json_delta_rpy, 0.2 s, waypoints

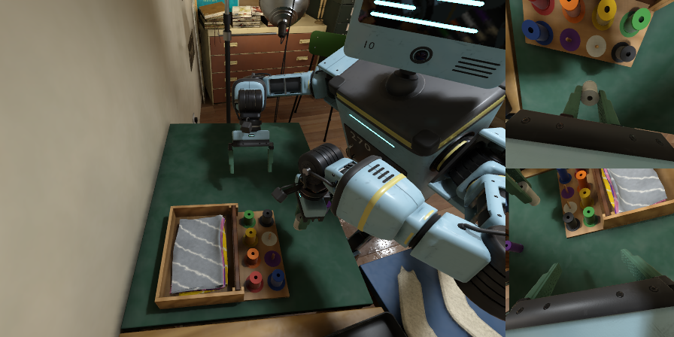R 491 -128 101, 20 53 -83, 93 -36 0, 110. L 452 96 98, 0 0 -100, -37 -93 0, 29. Base. Camera 760 344 643, -36 -61 -70, -89 45 6

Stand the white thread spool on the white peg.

{"right": {"position": {"x": 0.1, "y": 0.0, "z": 0.5}}, "left": {"position": {"x": 33.9, "y": -11.7, "z": -1.0}, "rotation": {"roll": -0.1, "pitch": -0.4, "yaw": 0.0}, "grip": 0.00}, "base": {"forward": 0.1, "left": -0.2, "turn_left": 0.0}}
